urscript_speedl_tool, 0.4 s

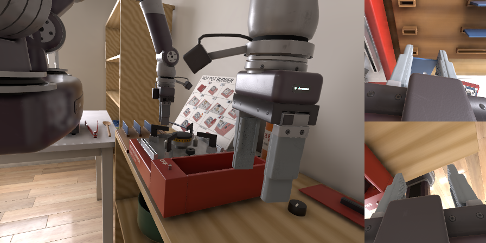R 102 113 242, 0 100 0, 16 0 -99, 69. L -56 168 759, -1 100 0, -24 0 97, 39. Base. Camera 262, 2 22 98, 100 -7 0

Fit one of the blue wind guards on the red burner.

speedl(in_tool([0.000, 0.000, 0.000, 0.00, 0.00, 0.00]), a=5) # right
rq_move(68) # right
speedl(in_tool([0.001, -0.001, -0.037, 0.00, 0.00, 0.00]), a=5) # left
rq_move(159) # left
set_base([0.000, 0.000, 0.000])
